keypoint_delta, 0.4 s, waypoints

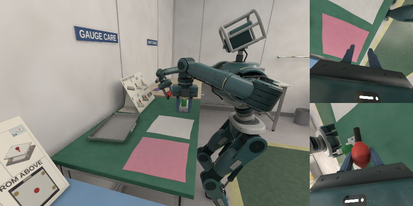R 120 360 1232, 38 80 -46, -78 54 30, 48. L 133 273 671, -1 100 1, 99 1 -14, 41. Base. Camera 1324, 0 33 94, 100 1 0

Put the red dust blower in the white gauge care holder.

R537497525471491469522491498 L500500500 B500500500
